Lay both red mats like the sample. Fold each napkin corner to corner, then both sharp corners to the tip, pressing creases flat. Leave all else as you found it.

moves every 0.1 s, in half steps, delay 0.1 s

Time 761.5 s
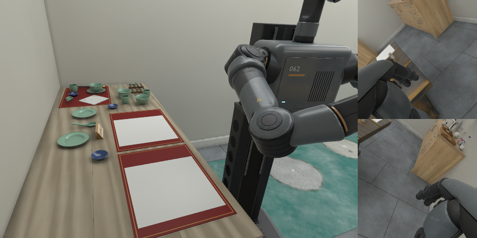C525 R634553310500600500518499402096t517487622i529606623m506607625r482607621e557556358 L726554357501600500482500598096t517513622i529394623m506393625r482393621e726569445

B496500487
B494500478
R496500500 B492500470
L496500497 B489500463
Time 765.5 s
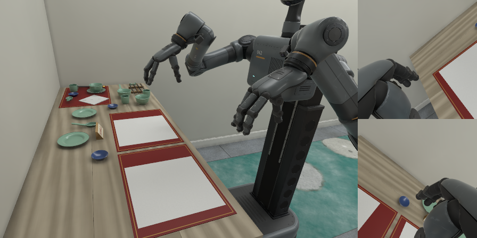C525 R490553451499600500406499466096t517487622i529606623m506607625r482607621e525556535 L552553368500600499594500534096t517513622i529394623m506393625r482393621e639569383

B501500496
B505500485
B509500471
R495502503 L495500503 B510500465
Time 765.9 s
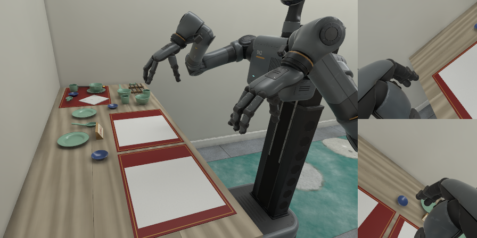C525 R488552454499600500405499468096t517487622i529606623m506607625r482607621e524556536 L549553369500600499595500532096t517513622i529394623m506393625r482393621e637569382

B506500474
hold
R510496497 L510498497
R511494495 L511498495
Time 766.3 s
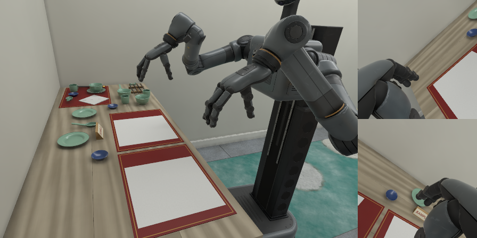C525 R482553463500600499403500474096t517487622i529606623m506607625r482607621e524556543 L537553375501600499597500526096t517513622i529394623m506393625r482393621e624569381

hold
hold
hold
hold
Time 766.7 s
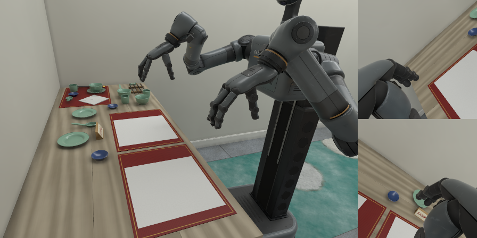C525 R483553461499600500404499473096t517487622i529606623m506607625r482607621e524556542 L538554374500600499596500527096t517513622i529394623m506393625r482393621e626569382

hold
hold
hold
Rm500498500
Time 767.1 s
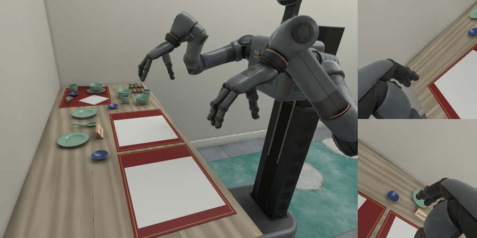C525 R483553461499600500404499473096t517487622i529606623m506607625r482607621e524556542 L539553374500600499596500527096t517513622i529394623m506393625r482393621e626569381

Rm500481499r501490501
Rm500456486r504458495
Ri500499500m500444464r505437468
Rm500457457r504448448
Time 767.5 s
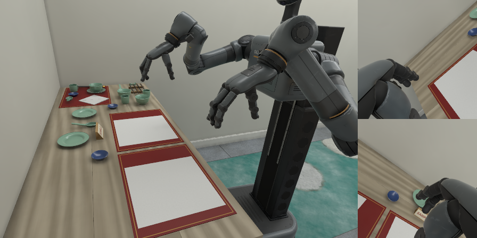C525 R483553461499600500404499473086t517487622i529606624m506574618r485579620e524556542 L539553374500600499596500527096t517513622i529394623m506393625r482393621e626569382

Rm500481468r501475453
Rm500495486
Rm500498494r500500492
Rm500500495
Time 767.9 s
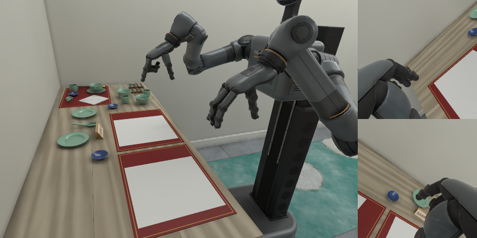C525 R483553461499600500404499473071t517487622i529605624m506544579r487540568e524556542 L538553374500600499596500527096t517513622i529394623m506393625r482393621e626569381

Lt507496501i500497499m500499500
Lt537474501i501488494m500491498r500496499
Lt558444488i503473483m500475493r499487495
Lt552418468i504468476m500467487r497473485
